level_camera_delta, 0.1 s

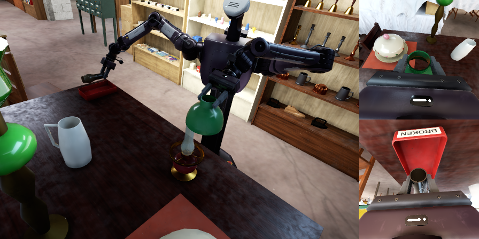R -482 699 1427, -39 84 -39, 71 1 -70, 38. L 137 396 678, -61 50 -62, -72 0 70, 58. Base. Camera 1596, 5 58 81, 100 -9 0

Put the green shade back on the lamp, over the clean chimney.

R500499500500500500495 L465500517500502500494 B500500500
